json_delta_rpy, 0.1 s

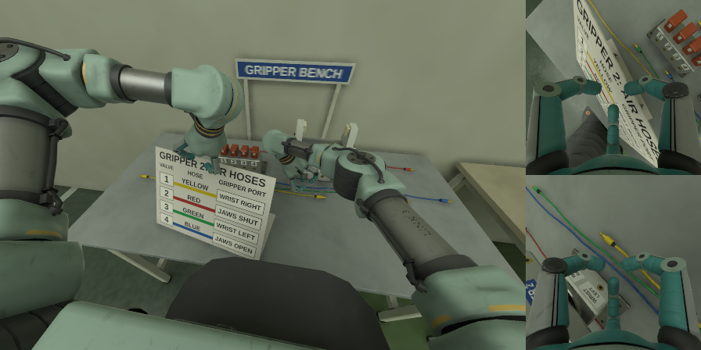R 588 -92 83, 0 -58 -82, 0 82 -58, 27, tips 0 -22 133, 19 11 133, -19 11 133. L 451 241 294, 24 43 -87, 96 -22 16, 36, tips 0 25 132, 23 -14 133, -23 -13 133. Base. Camera 106 14 625, 68 10 -73, 15 -99 0

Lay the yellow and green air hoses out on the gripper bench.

{"left": {"position": {"x": 1.7, "y": -0.8, "z": -7.8}, "rotation": {"roll": 0.0, "pitch": 0.6, "yaw": 0.0}, "grip": 0.25, "index": {"index_x": -1.3, "index_y": 0.5, "index_z": -1.0}, "middle": {"middle_x": 1.3, "middle_y": 0.5, "middle_z": -1.0}}}
